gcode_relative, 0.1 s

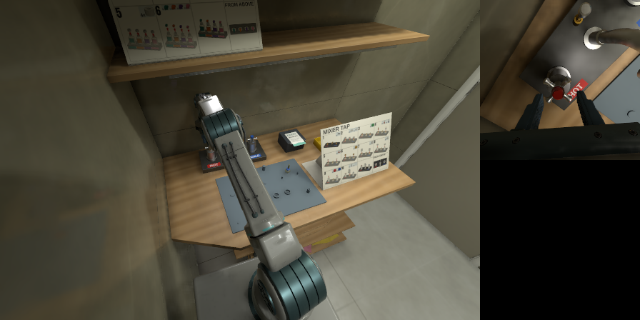R 743 62 148, 0 0 -100, -70 -71 0, 50. Base. Head -17 46. Camera 1 127 772, 67 -20 -72, -29 -96 0

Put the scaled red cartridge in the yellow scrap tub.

G91 G1 X-19.6 Y-6.1 Z3.3 A0.0 B0.0 C3.0 S49.7
